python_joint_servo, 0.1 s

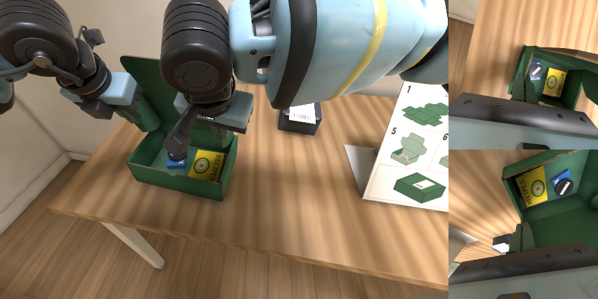R joints 137 10 -93 102 85 -93 110, 487 7 1035, 40 -11 -91, 32 95 3, 2. L joints 130 50 -87 115 -98 83 58, 534 204 1034, 41 -9 -91, -14 -99 3, 2. Torso joints 395. Base. Head 1 47. Camera 198 1 1297, 68 1 -74, 1 -100 0
right.servo_j([2.393, 0.167, -1.627, 1.780, 1.483, -1.628, 1.922])
right.gripper.move(0.002)
left.servo_j([2.261, 0.873, -1.518, 2.008, -1.715, 1.446, 1.019])
left.gripper.move(0.002)
torso.move(0.395)
base.move(0.000, 0.000, 0.000)
head.move(0.010, 0.828)

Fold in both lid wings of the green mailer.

right.servo_j([2.405, 0.130, -1.692, 1.905, 1.347, -1.639, 2.085])
right.gripper.move(0.000)
left.servo_j([2.211, 0.964, -1.529, 2.177, -1.898, 1.352, 1.124])
left.gripper.move(0.000)
head.move(0.012, 0.829)
